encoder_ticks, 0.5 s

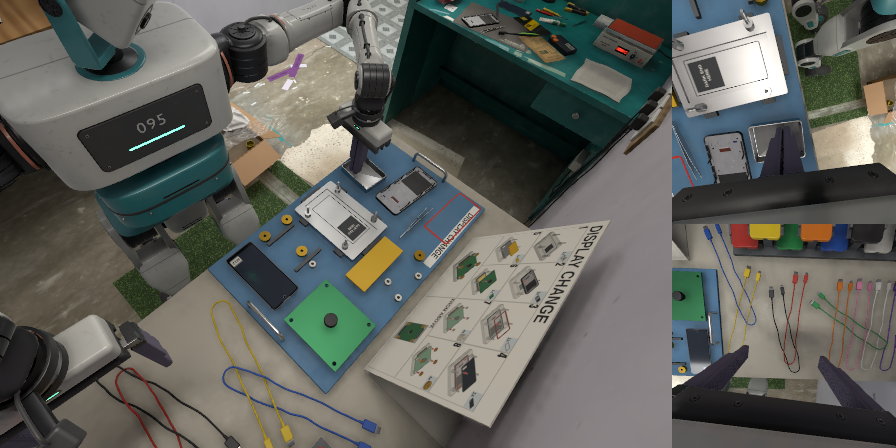R joints 110 46 -86 94 106 -107 51, 460 -241 1059, 0 0 -100, 0 -100 0, 128. L joints 87 98 -83 134 93 -92 -52, 280 387 903, 0 0 -100, -100 -2 0, 2. Torso joints 321. Base. Camera 661 -81 1598, -35 39 -85, 65 76 8
3301,2573,1066,3120,3252,833,2628,128,3033,3159,1102,3578,3105,1000,1457,2,321,0,0,2048

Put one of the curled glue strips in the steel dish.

3299,2574,1066,3122,3251,834,2628,128,3036,3158,1066,3578,3082,1021,1457,17,322,0,0,2048
